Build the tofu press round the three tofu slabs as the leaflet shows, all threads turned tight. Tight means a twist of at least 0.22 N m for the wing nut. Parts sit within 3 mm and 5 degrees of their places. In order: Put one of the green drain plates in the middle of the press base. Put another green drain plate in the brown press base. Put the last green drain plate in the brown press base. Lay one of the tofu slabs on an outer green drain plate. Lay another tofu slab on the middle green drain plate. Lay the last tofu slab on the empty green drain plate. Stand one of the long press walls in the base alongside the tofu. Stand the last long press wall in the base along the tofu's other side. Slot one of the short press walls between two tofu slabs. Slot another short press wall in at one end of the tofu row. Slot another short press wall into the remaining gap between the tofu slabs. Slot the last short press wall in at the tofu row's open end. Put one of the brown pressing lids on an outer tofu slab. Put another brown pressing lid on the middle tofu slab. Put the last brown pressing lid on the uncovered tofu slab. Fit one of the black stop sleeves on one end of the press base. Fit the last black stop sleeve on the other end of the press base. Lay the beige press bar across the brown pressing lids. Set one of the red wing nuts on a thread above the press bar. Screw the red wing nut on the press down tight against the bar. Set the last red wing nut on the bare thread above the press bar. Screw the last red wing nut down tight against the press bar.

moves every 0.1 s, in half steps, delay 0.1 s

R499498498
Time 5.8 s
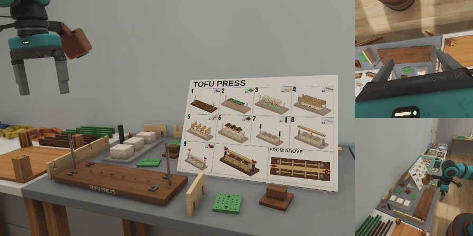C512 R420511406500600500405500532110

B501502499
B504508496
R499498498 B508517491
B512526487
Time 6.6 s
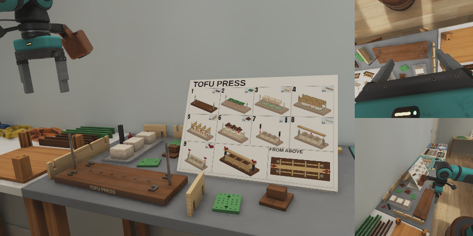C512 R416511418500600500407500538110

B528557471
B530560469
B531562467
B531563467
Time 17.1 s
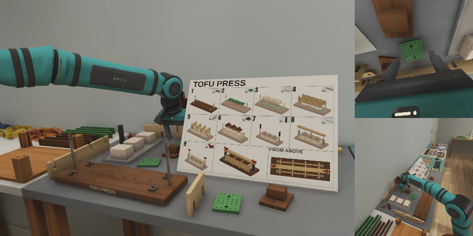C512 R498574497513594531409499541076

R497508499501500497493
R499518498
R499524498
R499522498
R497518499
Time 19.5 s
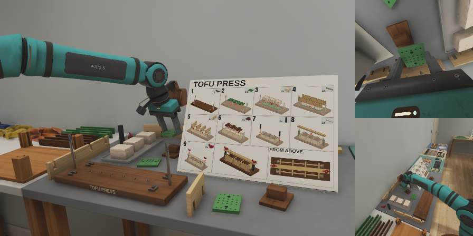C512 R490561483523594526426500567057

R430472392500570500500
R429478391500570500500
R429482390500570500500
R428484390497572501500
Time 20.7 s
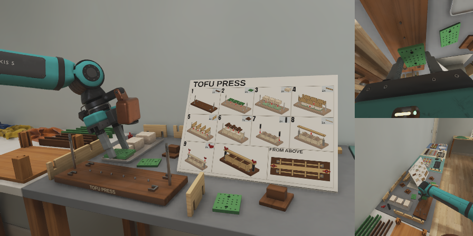C512 R453562428532594486541500591057

R488546483500510500500
R495532494500504500500
R496514497
R497506499
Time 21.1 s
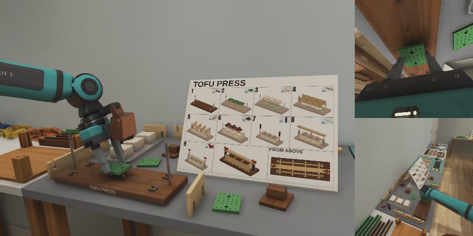C512 R452569426531594484546500589057

hold
hold
R499498498
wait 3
R500504500
R501510502
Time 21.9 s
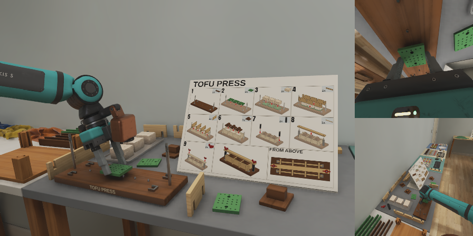C512 R452570426531594484546500589057

R500514500
R498514501
R497512499
R497510499
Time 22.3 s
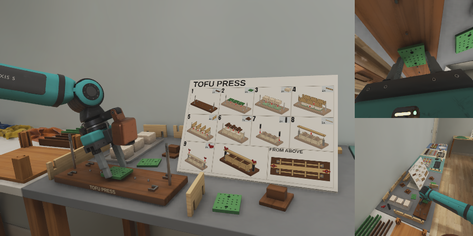C512 R452573426531594484545500589057

R499506498500502500500
hold
hold
hold
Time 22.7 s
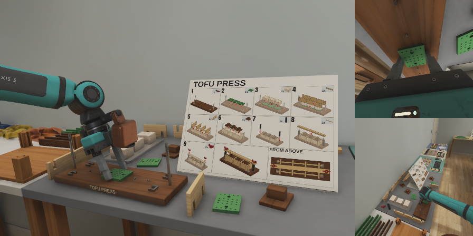C512 R452574426530594484546500589057

hold
R497498499500500500519
hold
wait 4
R503476505501498502500
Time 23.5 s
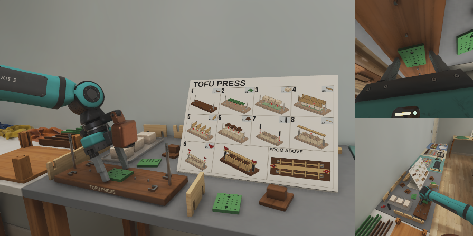C512 R452574426530594484546500589076

R507456519502494504500
R519452546506488512500
R531464574510480520500
R542482595511474528500
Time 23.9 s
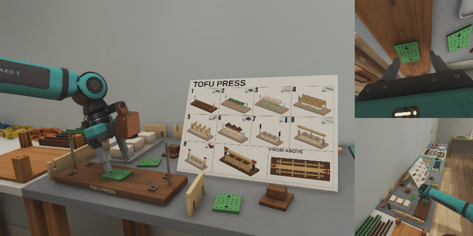C512 R454568431527595487542500591076

R544496603511472530500
R541506600510472531500
R538514593509474526500
R531520576509478522500
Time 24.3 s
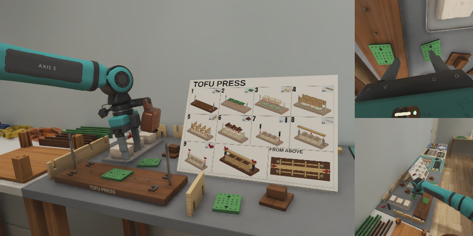C512 R462568450509600497524501597076

R523524558506484517500
R512522536504490511500
R505520517
R499512504
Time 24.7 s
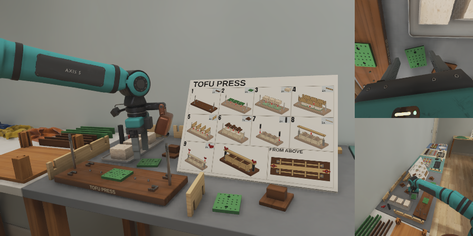C512 R466572458501600500517500599076

R498506500
hold
hold
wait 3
R498510498
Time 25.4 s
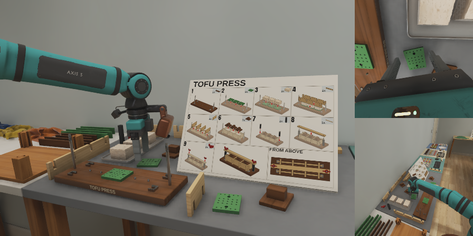C512 R466573459500600500517500599076

R498522500
R498530500
R498528500
R498522498
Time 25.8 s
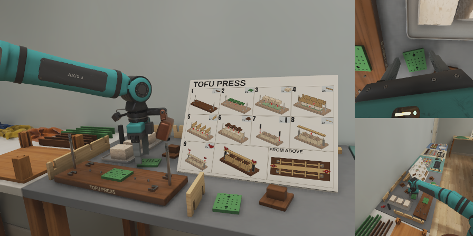C512 R466577459500600500517500599076

R498514498
hold
hold
hold
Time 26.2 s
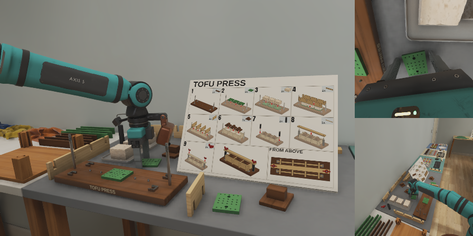C512 R466580459500600500517500599076

R498498500498500500473
hold
hold
hold
hold
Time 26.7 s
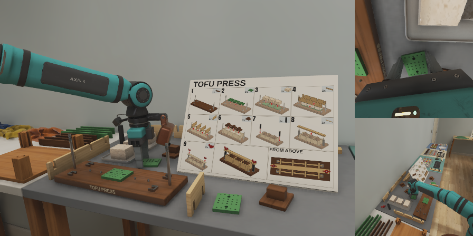C512 R466580459500600499517501599057

hold
R491478495500502500500
R482458489500504500500
R457444477500510500500
R434444463500514500500
R417454453500518500500
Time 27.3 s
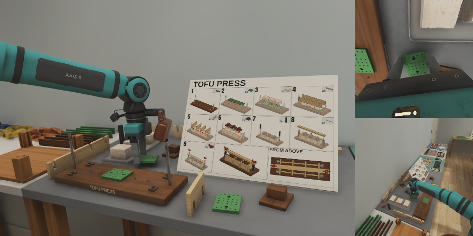C512 R463575457500600499519501598057

R408460447500520500500
R404470446500522500500
R401476445500522500500
R403484447500522500500
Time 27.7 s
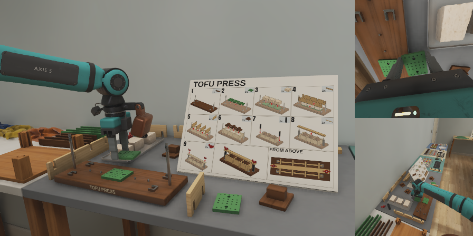C512 R448568449500600500531500595057

R409494450500522500500
R427508458500518500500
R447520469500512500500
R470522483
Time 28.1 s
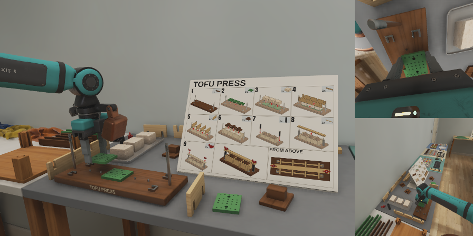C512 R432567440501600500543500590057

R485520492
hold
R499506498
R499500498500502500500
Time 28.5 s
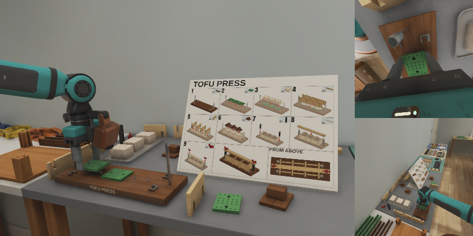C512 R428570438501600500545500589057

hold
hold
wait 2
R498504501
R498510501
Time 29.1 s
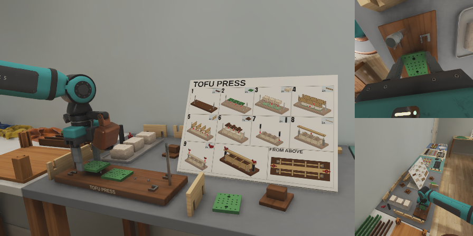C512 R428571438500600500546500589057

R498514501498500501500
R497514499
R497512499
R499510498
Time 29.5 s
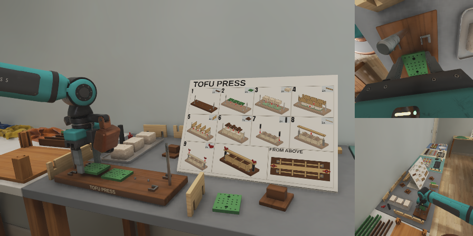C512 R428573438500600499546501589057

hold
hold
hold
hold
R497498499500500500512
